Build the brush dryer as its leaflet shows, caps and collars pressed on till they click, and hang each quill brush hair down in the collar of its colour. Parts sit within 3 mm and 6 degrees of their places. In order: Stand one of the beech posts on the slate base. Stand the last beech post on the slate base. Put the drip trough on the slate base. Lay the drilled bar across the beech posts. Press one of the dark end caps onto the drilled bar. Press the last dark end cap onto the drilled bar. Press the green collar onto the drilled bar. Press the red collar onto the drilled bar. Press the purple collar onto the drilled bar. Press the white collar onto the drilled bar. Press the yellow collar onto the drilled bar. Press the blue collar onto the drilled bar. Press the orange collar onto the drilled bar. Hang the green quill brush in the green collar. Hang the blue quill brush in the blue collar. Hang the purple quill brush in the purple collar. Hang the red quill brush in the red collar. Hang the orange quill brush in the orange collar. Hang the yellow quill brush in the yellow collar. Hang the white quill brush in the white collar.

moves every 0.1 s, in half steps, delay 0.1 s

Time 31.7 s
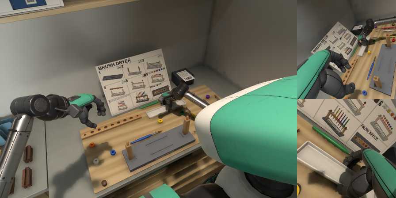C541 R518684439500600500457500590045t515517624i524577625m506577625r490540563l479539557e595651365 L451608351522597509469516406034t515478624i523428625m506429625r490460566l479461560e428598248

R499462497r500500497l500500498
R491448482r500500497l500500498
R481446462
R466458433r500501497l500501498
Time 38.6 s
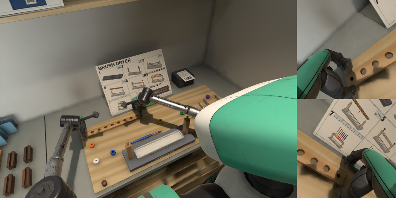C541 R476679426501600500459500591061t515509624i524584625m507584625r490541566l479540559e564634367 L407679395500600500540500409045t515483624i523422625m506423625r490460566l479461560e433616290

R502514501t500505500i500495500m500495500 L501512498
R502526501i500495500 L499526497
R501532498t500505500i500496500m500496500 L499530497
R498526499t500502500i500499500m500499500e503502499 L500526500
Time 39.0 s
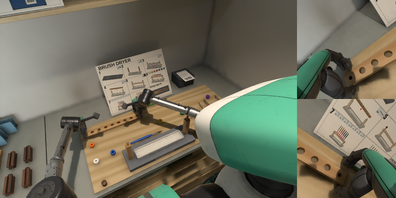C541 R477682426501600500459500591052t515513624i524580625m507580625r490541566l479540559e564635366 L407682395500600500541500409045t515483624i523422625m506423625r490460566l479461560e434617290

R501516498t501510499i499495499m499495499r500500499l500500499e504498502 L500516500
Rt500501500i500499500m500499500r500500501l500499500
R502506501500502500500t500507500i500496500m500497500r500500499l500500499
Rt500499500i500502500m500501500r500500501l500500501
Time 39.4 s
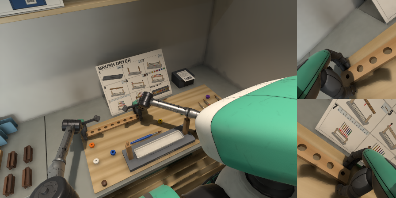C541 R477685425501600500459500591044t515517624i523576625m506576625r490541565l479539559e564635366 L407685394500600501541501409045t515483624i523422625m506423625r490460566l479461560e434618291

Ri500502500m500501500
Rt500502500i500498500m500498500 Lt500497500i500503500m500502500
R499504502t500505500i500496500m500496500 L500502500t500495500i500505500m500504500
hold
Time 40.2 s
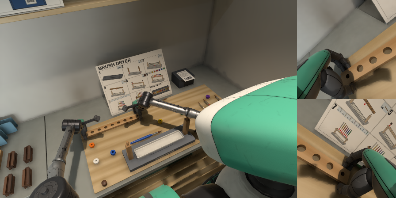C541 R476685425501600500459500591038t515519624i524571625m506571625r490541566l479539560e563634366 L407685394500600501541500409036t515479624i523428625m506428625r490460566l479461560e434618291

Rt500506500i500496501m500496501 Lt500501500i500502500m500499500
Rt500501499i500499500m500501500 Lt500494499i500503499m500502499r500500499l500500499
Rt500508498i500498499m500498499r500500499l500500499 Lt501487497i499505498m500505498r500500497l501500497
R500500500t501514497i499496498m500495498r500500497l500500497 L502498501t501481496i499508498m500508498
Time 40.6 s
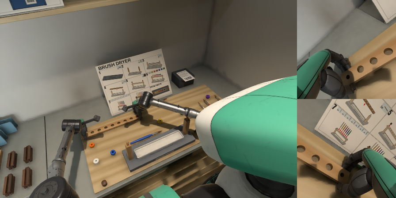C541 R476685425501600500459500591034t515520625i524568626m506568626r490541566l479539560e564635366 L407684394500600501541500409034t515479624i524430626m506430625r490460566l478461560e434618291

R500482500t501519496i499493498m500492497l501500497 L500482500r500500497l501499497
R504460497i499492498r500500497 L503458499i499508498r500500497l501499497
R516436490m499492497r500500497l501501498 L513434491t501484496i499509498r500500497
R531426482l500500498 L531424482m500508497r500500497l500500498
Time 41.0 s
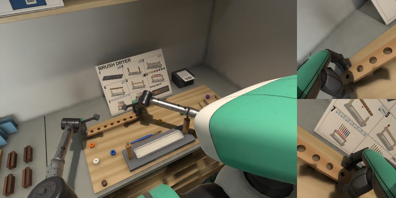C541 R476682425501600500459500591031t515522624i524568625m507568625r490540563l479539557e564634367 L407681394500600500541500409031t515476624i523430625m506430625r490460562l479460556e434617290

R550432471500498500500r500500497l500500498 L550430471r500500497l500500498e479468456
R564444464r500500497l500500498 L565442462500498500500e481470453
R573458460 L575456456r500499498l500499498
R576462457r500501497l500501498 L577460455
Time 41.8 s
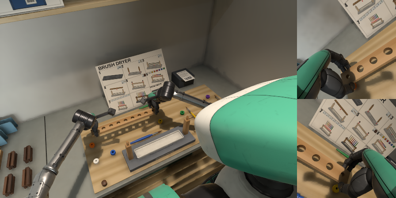C541 R501661412500600501458499591031t515522624i524568625m506568625r490541557l479541552e591641373 L432660380500600501541501409031t515477624i523431625m507431625r490459557l479459552e427608272

R578466458 L577466455r500499499
R576466457r500501499l500500499 L578464453
R577466455499498497500 L578464453e499486488
R579466456 L578466453e499484493
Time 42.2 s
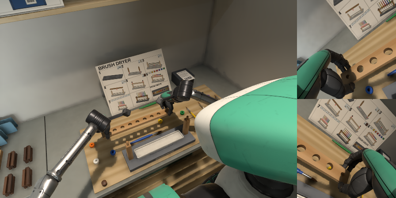C541 R516654403500600501458499591031t515522624i524568625m506568625r490542556l478542551e604643372 L448653371500600501542501409031t515477624i523431625m506430625r490458556l478458551e427607268

R579466456 L580466454e498486499
R576472457 L577472455e501490507
R567482463 L567482461500498500500
R554492471 L554494471
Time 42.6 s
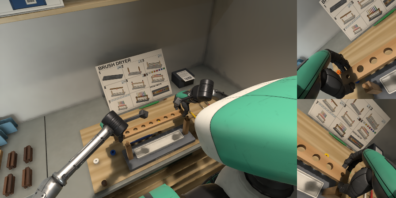C541 R532647394500600501457499590031t515522624i524568625m506568625r490543556l478541551e617642370 L464647361500600501542501409031t515477624i523431625m506431625r490458556l478458551e427604267

R531502482 L531502482498500499500
hold
R500500500 L500500500
hold
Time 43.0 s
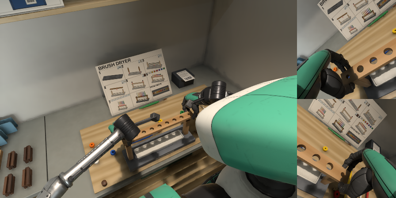C541 R540646390500600501457499590031t515522624i524568625m506568625r490543556l478541551e624641368 L471646357500600501543501410031t515477624i523431625m506430625r490458556l478458551e427604268

R500498500498498499500
R500500504 L500500500500498500500
R497502510500498500500 L501502503
R497506507 L499506502500498500500
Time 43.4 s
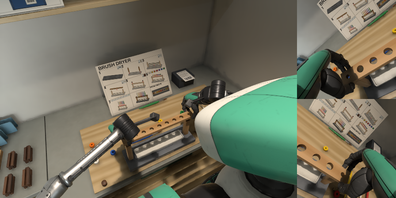C541 R539646390501600500457500590031t515522624i524568625m506568625r490543556l478541551e623641368 L471646357500600500543500410031t515477624i523431625m506430625r490458556l478458551e427604268

R498508504 L499508502
R500510500 L500510500
R500510500 L501510498
R501508498 L501508498
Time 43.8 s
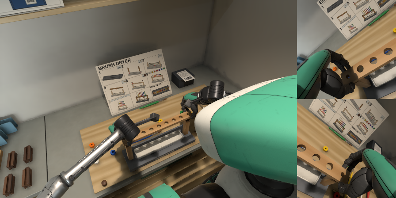C541 R539648392501600500456500590031t515522624i524568625m506568625r490543556l478541551e624642367 L471648358500600500544500410031t515477624i523431625m506430625r490458556l478458551e427605269

R500508500 L500508500
hold
hold
hold
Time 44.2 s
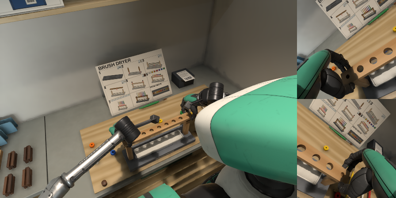C541 R539650392501600500456500590031t515522624i524568625m506568625r490543556l478541551e624642367 L471650358500600500544500410031t515477624i523431625m506430625r490458556l478458551e427605269

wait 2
R501510498 L500510500
R500520500 L500520500
R500522500 L500522500
R502516501 L500518500
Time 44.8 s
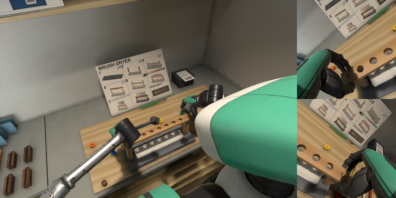C541 R539652392501600500456500590031t515522624i524568625m506568625r490543556l478541551e625643366 L471652358500600500544500410031t515477624i523431625m506430625r490458556l478458551e427606269

R500510500
R500504500
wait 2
R500500500t500508499i499496499m500496499 L500500500t501492498i500504499m500504498
R500498500t500501500i500500501m500499500 L500498500t500499500i500500501m500501500
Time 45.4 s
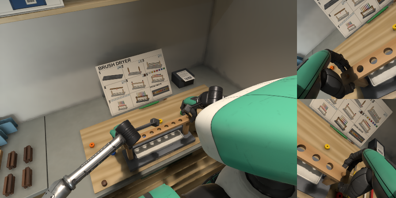C541 R539654392500600501456500590031t515522624i524568625m506568625r490543556l478541551e626643365 L471654358500600501544500410031t515477624i523431625m506431625r490458556l478458551e427607268

Rt500499500i500501500m500501500 L500496500t500501500i500499500m500499500
R500496500t500499500i500502500m500502500 L500494500t500501500i500498500m500498500
R501484498500498500500t500498500i500502500m500502500 L500486500t500502500i500498500m500498500
R503468499501494503500t500498500i500503500m500503500 L499474497502502501500t500502500i500497500m500497500
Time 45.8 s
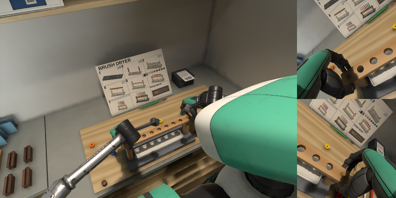C541 R539653392501600500456500590035t515520624i524569625m506570625r490543556l478541551e626643365 L471653358500600500544500410035t515479624i524429625m506429625r490458556l478458551e427607268

R502454501502484505500t500495500i500507500m500507500r500500503l500499503 L496464494500508500500t500505500i500494500m500494500r500500503l500500502
R504446502503472508500t500497500r500499504e521476508 L489462486500514500500r500501504l500501503
R508444502502464510500r500498507l501498506 L473480474500522500500r500503505l501502506
R512446503501462512500i500502500m500502500 L458502458500530500500r500501505
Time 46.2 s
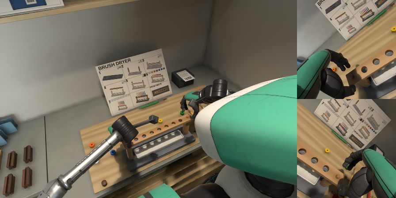C541 R539645392497600501447497585045t515516624i524576625m506576625r490542558l478541553e627640367 L470647357500600501539501408044t515483624i524424625m506423625r490458559l478459553e427604265

R518454509500462513500r500500504l500500503 L451520450498534499500r500500504l500500503
R526462515500462513500r500500502l500500502 L451528450498536499500r500499503l500500502
R533472518498462513500r500500502 L453536451498538499500r500500502l500500502
R538476523497460512500 L451542450500536500500r500500502
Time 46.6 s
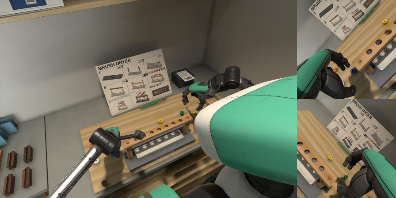C541 R542635394489599500426492567047t515516624i524578625m506578625r490541564l478540558e636636364 L461650347500600500517500401046t515484624i524423625m506422625r490459564l478460558e429602246

R541476526497460512500r500500502l501500501 L447550448500532500500
R542474527497462512500 L445560444498526499500l500501501
R541476524497468512500 L449572449498516499500
R534480521496474509500 L456580457e515498469
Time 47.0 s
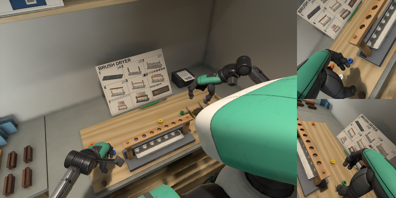C541 R550630398481598494412486545047t515516624i524578625m506578625r490541566l479539559e642635360 L451660337501600500495500400046t515484624i524423625m506422625r490459566l478461559e435599230

R521490512 L474578472
R508496506500494500500 L486564487
L497540496
hold
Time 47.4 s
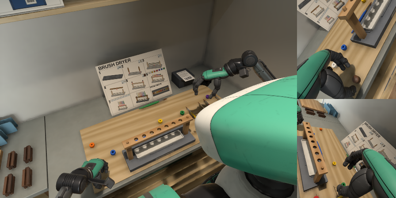C541 R555628401478597490408483534047t515516624i524578625m506578625r490541566l479539559e643635360 L445675330501600500492500400046t515484624i524423625m506422625r490459566l478461560e436599227

hold
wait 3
L500498500
hold
hold
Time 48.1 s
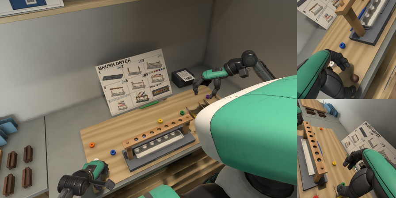C541 R555628401479597490407483534047t515516624i524578625m506578625r490541566l479539559e643635360 L444677330501600500492500400046t515484624i524423625m506422625r490459566l478461560e436599228

hold
L500514500t500495500i500505500m500505500
L501528498503502499500
L501534498t500495500i500505500
L498528499t500496500i500503500m500504500
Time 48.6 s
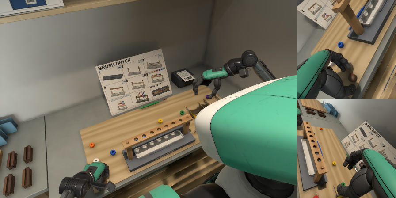C541 R555628401479597490407483534047t515516624i524578625m506578625r490541566l479539559e643635360 L445680330501600501491501400038t515480624i524427625m506427625r490459566l478461560e435599228

L500516500m500502500l501500499
Lt500499500l501500500
Lt500497500i500502500m500501500
Lt501492498i500505499m500504499r500500498l500499498
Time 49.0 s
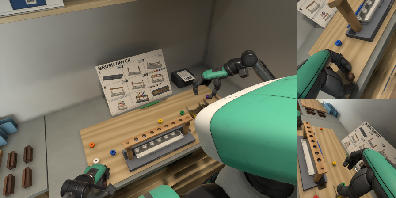C541 R555628401479597490407483534047t515516624i524578625m506578625r490541566l479539559e643635360 L445683330501600501491501400033t515477624i524429625m506429625r490459566l479461560e435600229

Lt500498500i500503500m500502500r500501500l500499500
Lt500497500i500505500m500504500r500500501
Lm500503501l500500501
Lt500497500i500505500m500504500
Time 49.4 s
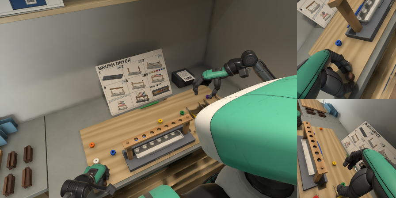C541 R555628401479597490407483534047t515516624i524578625m506578625r490541566l479539559e643635360 L445683330501600501491501400024t515473624i524434625m506433625r490460566l479460559e435600229

Lt500497500i500505500m500504500
Lt500497500i500505500m500505500
Lt500497500i500505500m500504500
Lt500501500i500500499m500505500
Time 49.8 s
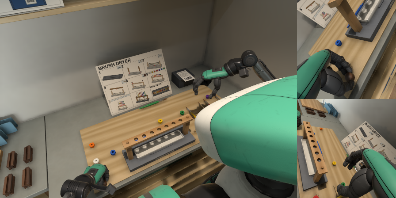C541 R555628401479597490407483534047t515516624i524578625m506578625r490541566l479539559e643635360 L445683330501600501491501400017t515471624i524439626m506438625r490460566l479460559e435600229

Lt500497499i499502499m500501499r500500499
Lt501489497i499505498m500503498r500500497l500500498
Lt501484495i499507498m500504497
Lt501488497i499506498m500504498r500500497l501500497
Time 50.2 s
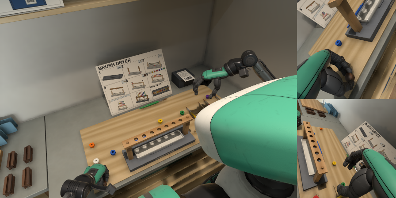C541 R555628401479597490407483534047t515516624i524578625m506578625r490541566l479539559e643635360 L445683330501600501491501400015t515470624i524440625m506439625r490460565l479460558e435600229

L500496500m500505498r500500497
L500480500i499507498r500500497l501499498
L502458501499500497500t501489497r500500497l500500498
L510428511498500490500t501488497r500500497l500500498
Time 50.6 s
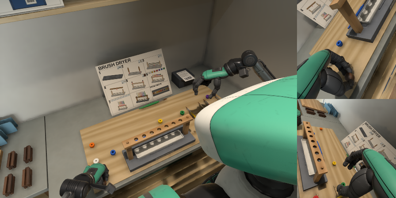C541 R555628401479597490407483534047t515516624i524578625m506578625r490541566l479539559e643635360 L444681330501600501491501400014t515469624i524440625m506439625r490460561l479460556e435600229

L521408526499500484500l500500498
L537406542499500479500t501487496m500506498r500499497l500499498
L551414556497500479500t502485495i498508497m499507497l500499498
L557422565496500480500l500499498
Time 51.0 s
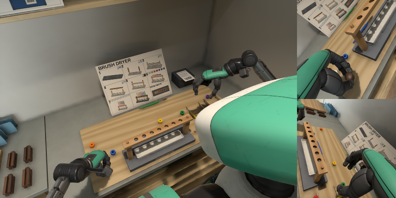C541 R555628401479597490407483534047t515516624i524578625m506578625r490541566l479539559e643635360 L450663336512599500492501400014t515469624i524441625m507439625r490459558l479459553e435599229

L560430569499500484500r499499499
L562436570l500499499
L564440566
L552460554r500499499
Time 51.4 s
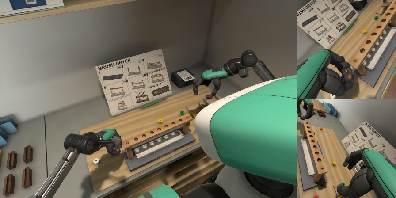C541 R555628401479597490407483534047t515516624i524578625m506578625r490541566l479539559e643635360 L463649350521598499491501400013t515469624i524441625m505439625r490458557l478458551e430602242

L535480539e491500551
L517496519
hold
R499498497 L501500498
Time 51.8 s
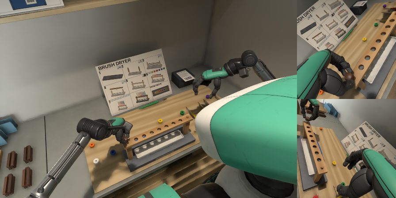C541 R555628401479597490407483534047t515516624i524578625m506578625r490541566l479539559e643635360 L469645357521598499492500400013t515469624i524441625m505439625r490458556l478458551e427602254

hold
hold
hold
L500504500502500496500
L500510500503498493500
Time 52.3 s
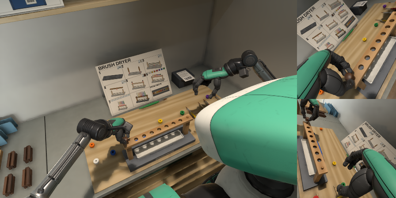C541 R555628401479597490407483534047t515516624i524578625m506578625r490541566l479539559e643635360 L469645357521598499491501400013t515469624i524441625m505439625r490458556l478458551e427602254

L502510501
L504506500503500499500
L509502500503500508500
L510502498502500519500
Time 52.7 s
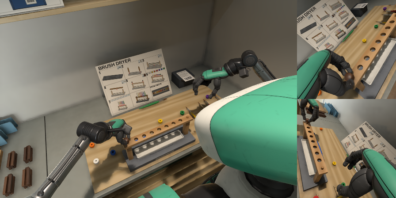C541 R555628401479597490407483534047t515516624i524578625m506578625r490541566l479539559e643635360 L470647357523597501492503400013t515469624i524441625m505439625r490458556l478458551e427603253

L510502498502500528500
L509504500503500530500
L504502500501500521500
L502500501500500509500
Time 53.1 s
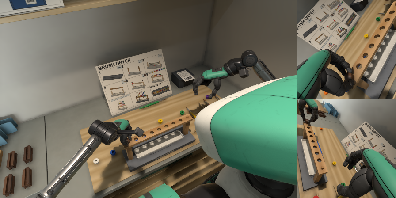C541 R555628401479597490407483534047t515516624i524578625m506578625r490541566l479539559e643635360 L471648357506600503492503400013t516469624i524441625m505439625r490458556l478458551e427603255

hold
Lt500486496i498509497r500499500
hold
L500504500499500502500
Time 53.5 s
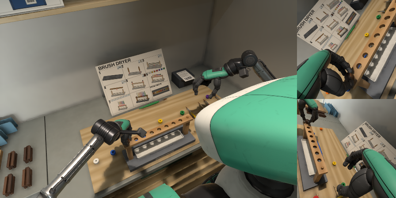C541 R555628401479597490407483534047t515516624i524578625m506578625r490541566l479539559e643635360 L471648357504600503492503400013t515469624i523441625m505439625r490457556l478458551e427603256

L500510500
L502512501498500504500
L502510501500500504500
L500510500
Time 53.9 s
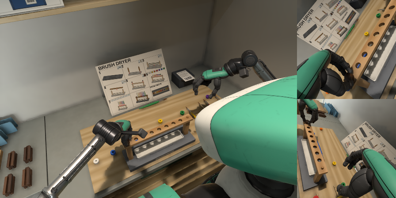C541 R555628401479597490407483534047t515516624i524578625m506578625r490541566l479539559e643635360 L471649357502600502491502400013t514469624i523441625m505439624r490457556l478458551e427603257

L501508498
L498504499
L498500499
hold
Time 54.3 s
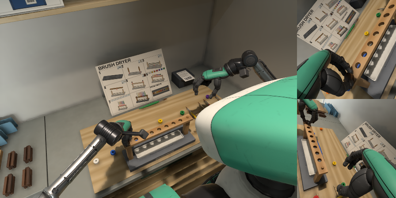C541 R555628401479597490407483534047t515516624i524578625m506578625r490541566l479539559e643635360 L471649357501600503491503400013t514469624i523441625m505439624r490457556l478458551e427604257

hold
hold
R525520512501494498500t500503500i500497500m500498500 L500500500t502489497i499506498m501505499
R552542525503488495500t500505500i500495500m500496500 L500498500t501496499i500502499m500502499
R572560535502484492500i500495500m500496500 Lt500501500i500499500m500499500
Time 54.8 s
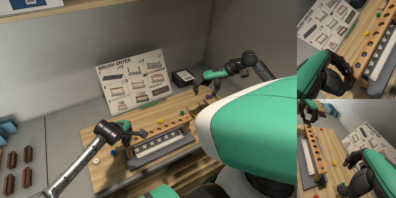C541 R556629402479597490407483532046t515516624i524577625m506577625r490541566l479539559e643635359 L471649357501600502491502400014t514469624i523441625m506439625r490457556l478458551e427604257

R577564537504480491500t500504500i500495500m500496500 L502496501t499501500i500499500
R581568539505476489500t500504500i500495500m500496500 L500488500t500502500i500498500m500498500
R581568539507474490500t500504500m500496500 L498476499t500502500i500498500m500498500
R581566539508474488500t500502500i500499500m500499500 L495460497502504496500t500505500i500493500m500494500r500501501l500501501
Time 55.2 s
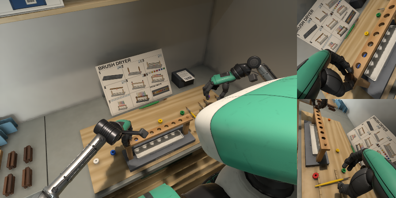C541 R572642409486599490403488519035t515522624i524570625m506572625r490541566l479539559e647636354 L471648357501600502491502400018t514471624i524439625m506437625r490457556l478458551e427603257

R580568536508472488500t501507498i500496499m500497499r500500498l500500499 L487448496504510491500t500506500i500491500m500493500r500500503l500500503
R580570536510472489500t500501500i500499500m501500500r500499500l500500501 L466442488509518486500i500492500r500501504l500501504
R577572535509474491500t500506499i500497499m500497499r500500499l500500499 L447446481510522485500m501497500r500501503l501503504
R573576533509476491500t500498501i500502501m500500501r500500501l500500501 L432450476509524482500r500503504l501502505
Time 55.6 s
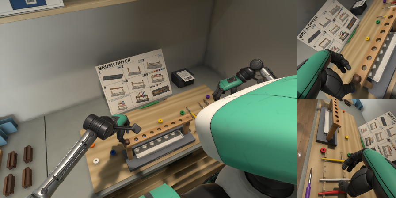C541 R589656417494600494400494499026t515527623i524567625m506569624r490541565l479539559e649636353 L468639356506600505485506401031t514477624i524431625m506430625r490457559l478458554e427601252

R566578529509478491500 L429456477510524480500r500502504
R547576523507484495500 L436464480509520482500r500502503
R525566512504490495500 L450472485506514487500r500500502l500500502
R509540504 L471482491503508495500r500500502
